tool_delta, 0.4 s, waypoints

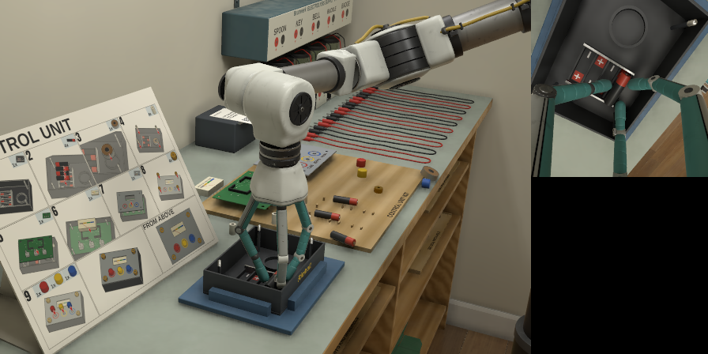R 43 579 1014, 3 100 6, 92 0 -40, 26, tips 0 -19 199, 17 9 199, -17 11 200. Base. Camera 616, 2 37 93, 100 -5 0

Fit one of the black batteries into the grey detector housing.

R502496486500492503490t500507500i495498500m500498499 B500500500
